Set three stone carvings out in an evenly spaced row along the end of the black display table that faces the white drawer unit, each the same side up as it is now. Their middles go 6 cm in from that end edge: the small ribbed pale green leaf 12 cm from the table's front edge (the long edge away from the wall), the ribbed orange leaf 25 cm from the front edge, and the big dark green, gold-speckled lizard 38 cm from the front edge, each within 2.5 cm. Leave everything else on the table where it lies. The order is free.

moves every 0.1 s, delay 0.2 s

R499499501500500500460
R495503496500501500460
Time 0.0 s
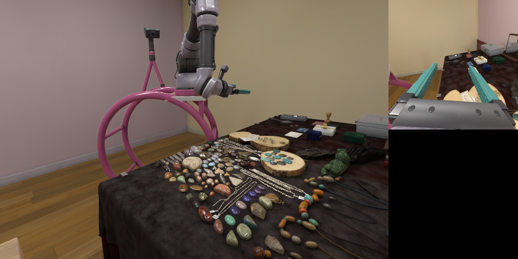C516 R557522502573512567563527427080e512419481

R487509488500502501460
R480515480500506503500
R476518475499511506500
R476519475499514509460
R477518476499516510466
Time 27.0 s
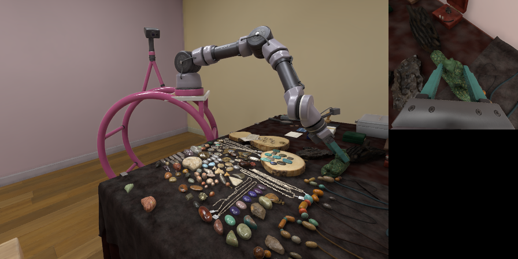C516 R636582425565575492487500401047e578469502

R500495501499500500490
R499489501499500499490
R499479501
R498471500500500500500e500483506
R498468500
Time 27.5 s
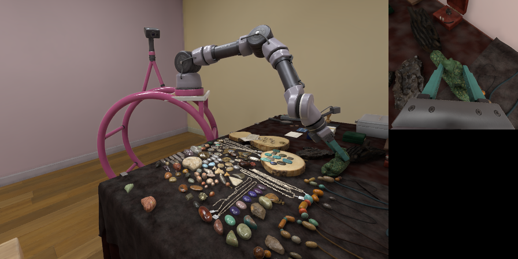C516 R636580426565575492487500401047e578468502

R496473499
R495480498
hold
R499495501
hold
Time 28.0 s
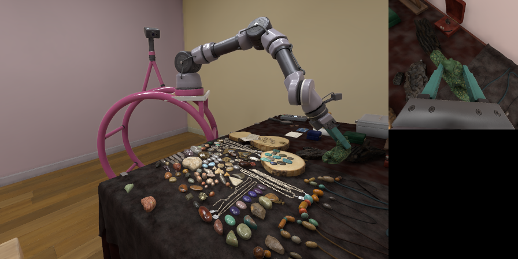C516 R634568425565576492487500401047e577459505

hold
R490495496
R479492491
R465490484500501499500
R458490480500503499500
R451491476500507500500e486492486
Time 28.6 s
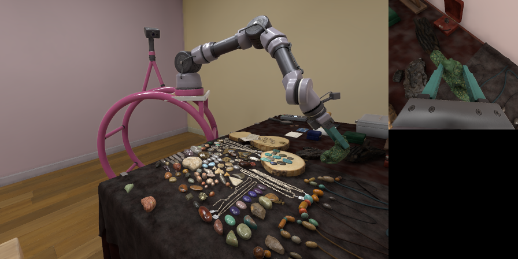C516 R631567423565575492487500401047e575458503

R450493475500511500500
R448496474500515500500
R448497473500517500500
R448497474500518500500
R447497474500518500500
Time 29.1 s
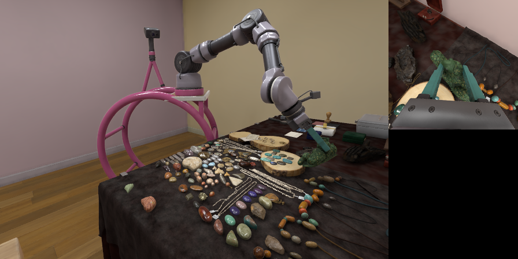C516 R606565410564575482472501404047e568453496

R447498474499517500500e491502490
R447498474499518500500
R448498475500518500500
R446497474500518500500
R447498474500518500500
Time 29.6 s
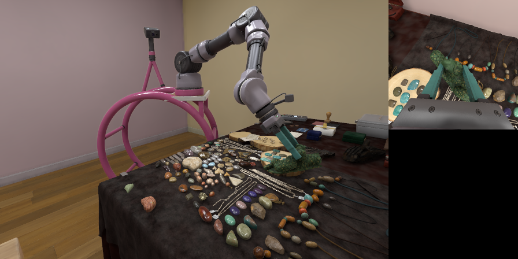C516 R578565396554575462442500418047e562452490

R448497474500518500500
R447497474500518500500e489509487
R447498474500517500500
R447498474499518500500
R446497474499518500500
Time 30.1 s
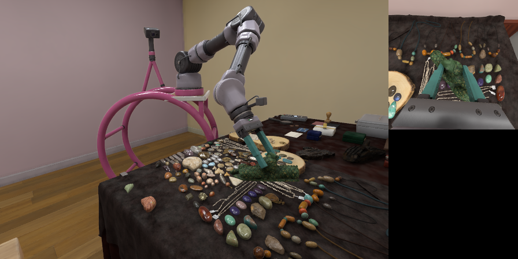C516 R549565381538575447418501442047e556455483

R448497475500518500500
R446497474500518500500
R447497475500518500500
R447497475500517500500e480513484
R448497475499515500500e477514483
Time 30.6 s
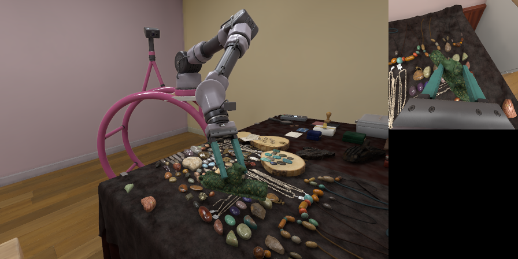C516 R521566367519575437404500472047e546459475

R449499476499512500500
R453503478500507500500
R461511482500503501500
R475519489
R487525495
